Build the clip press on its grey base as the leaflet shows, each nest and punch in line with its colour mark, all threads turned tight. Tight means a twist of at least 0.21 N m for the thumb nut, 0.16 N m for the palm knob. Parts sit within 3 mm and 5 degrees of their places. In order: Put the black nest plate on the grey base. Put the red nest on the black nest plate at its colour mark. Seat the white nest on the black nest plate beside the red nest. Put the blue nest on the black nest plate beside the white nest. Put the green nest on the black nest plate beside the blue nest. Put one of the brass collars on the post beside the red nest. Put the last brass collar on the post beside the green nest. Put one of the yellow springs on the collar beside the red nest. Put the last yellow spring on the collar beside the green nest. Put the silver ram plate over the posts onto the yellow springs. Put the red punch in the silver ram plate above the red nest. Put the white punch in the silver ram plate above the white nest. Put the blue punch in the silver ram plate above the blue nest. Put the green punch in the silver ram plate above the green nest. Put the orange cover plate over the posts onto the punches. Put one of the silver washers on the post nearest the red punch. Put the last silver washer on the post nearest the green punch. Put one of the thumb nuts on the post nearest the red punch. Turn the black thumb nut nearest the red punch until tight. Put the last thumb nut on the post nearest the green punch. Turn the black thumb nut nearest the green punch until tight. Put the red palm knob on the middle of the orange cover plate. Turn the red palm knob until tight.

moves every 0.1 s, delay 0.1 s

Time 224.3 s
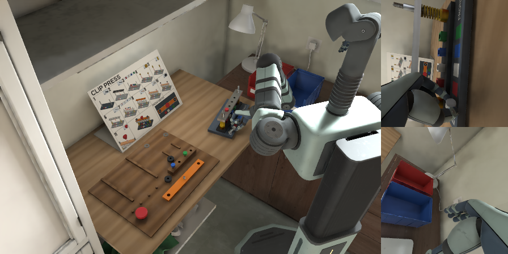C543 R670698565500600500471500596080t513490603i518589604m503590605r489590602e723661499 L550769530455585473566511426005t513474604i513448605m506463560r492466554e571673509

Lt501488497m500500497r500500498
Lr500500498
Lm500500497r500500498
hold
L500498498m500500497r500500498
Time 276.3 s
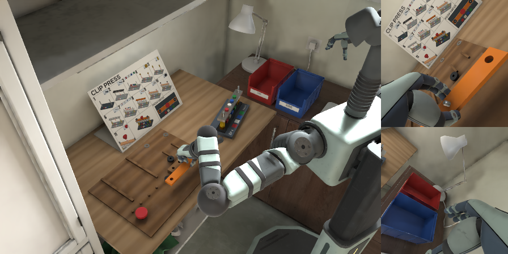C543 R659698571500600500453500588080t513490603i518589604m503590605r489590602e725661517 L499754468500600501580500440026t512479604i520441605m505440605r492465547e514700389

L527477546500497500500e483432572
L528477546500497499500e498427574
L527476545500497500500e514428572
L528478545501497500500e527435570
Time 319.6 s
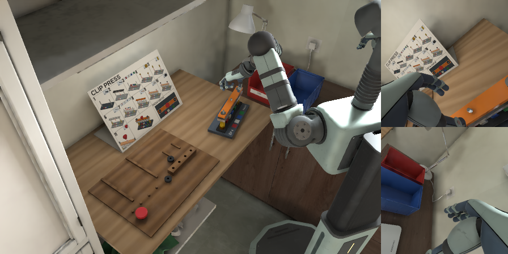C543 R692698571500600500471500596080t513490603i518589604m503590605r489590602e745661504 L545732551500600500597500475051t513491605i520428606m505428605r492466555e558644494

L477505464500497500500t500497500i500504500m500505500
L471508460t500497500i500505500
L468511457500499500500t500498500i500502500
L467512456t500493499i500503499m500503499r500500498
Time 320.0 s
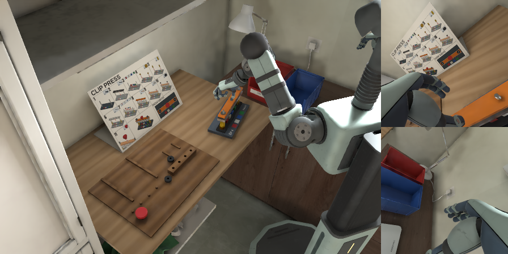C543 R692698571500600500471500596080t513490603i518589604m503590605r489590602e745661504 L535735534501600501598499480042t513489605i520433606m505434605r492466555e546641482

L466511455t500499500i500501500m500501500r500500501
L466511454
L467511454e468511460
L467511455e468515456
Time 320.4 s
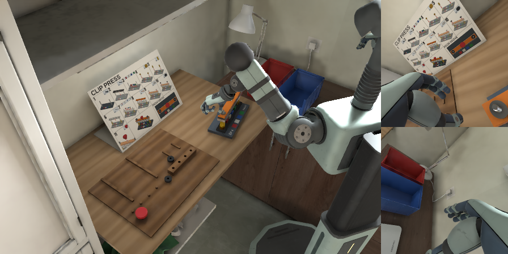C543 R692698571500600500471500596080t513490603i518589604m503590605r489590602e745661504 L522739518501600501598499480039t513486605i520435605m505435605r492466555e536643471

L467511454e471518451
L466511454e476521446
L469512456e484519448
L477511466499500501500e509487481
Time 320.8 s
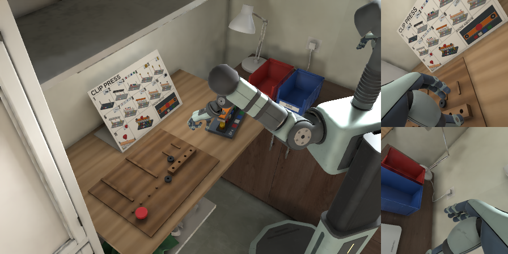C543 R692698571500600500471500596080t513490603i518589604m503590605r489590602e745661504 L509744500501600501598499480040t513487605i520435606m505435605r492466556e523650450

L484506475e523469505
L487502481e521475508
L488503483e514485503
L485505478e511489503
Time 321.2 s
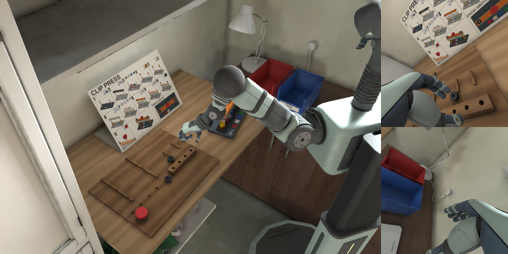C543 R692698571500600500471500596080t513490603i518589604m503590605r489590602e745661505 L500748488501600500598499480040t513487605i520435606m505435605r492466556e528643445

L477508468e509491501
L470510459e504495498
L468511455e499500499
L469512457e494505504
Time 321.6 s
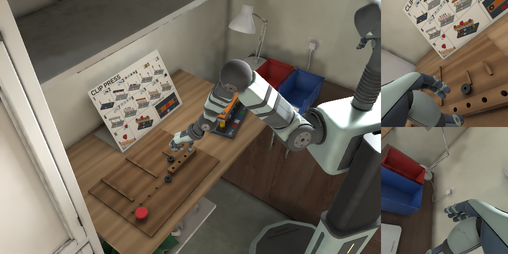C543 R692698571500600500471500596080t513490603i518589604m503590605r489590602e745661504 L491751476501600500598499480040t513487605i520435606m505435605r492466556e532640445

L473516462e489512509
L479519470e485517511
L488523482e483521513
L495525491e484522514
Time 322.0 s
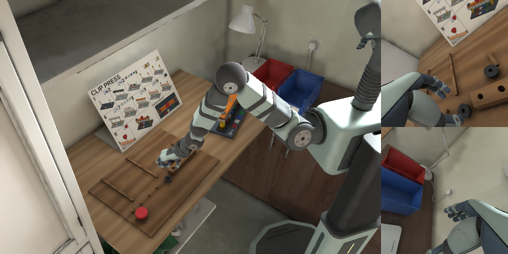C543 R692698571500600500471500596080t513490603i518589604m503590605r489590602e745661505 L480757461501600500598499479040t513487605i520435606m505435605r492466556e528644448

L499521497e487518512
L500513499e492512508
L501506500e496506505
hold
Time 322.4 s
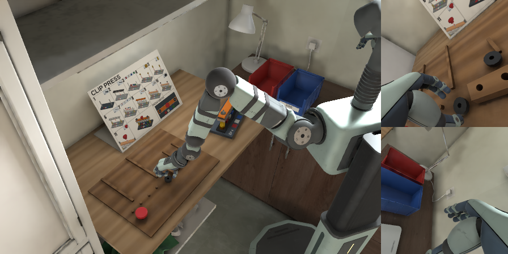C543 R692698571500600500471500596080t513490603i518589604m503590605r489590602e745661505 L478766459501600500598499480040t513487605i520435606m505435605r492466556e523651452

hold
L501499499
hold
L501502500
L501504501501499499500
